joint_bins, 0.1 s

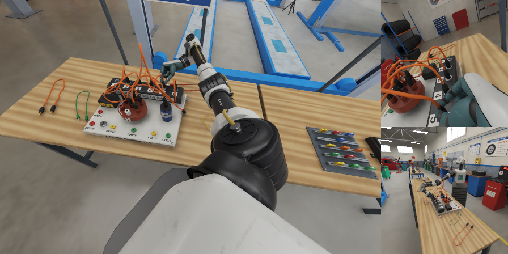R joints 52 47 41 96 -99 -16, 513 -440 127, -20 82 -53, 97 25 1, 0, tips 17 35 124, 17 54 126, 6 45 63, -10 42 56, -22 42 51. Torso joints 295. Base. Head -52 55. Camera 69 -61 580, 29 -45 -84, -79 -61 6

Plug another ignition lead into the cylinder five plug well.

127 128 129 129 129 128 0 128 128 128 128 128 128 128 128 128 128 128 128 128 128 128 128 128 128 128 128 128
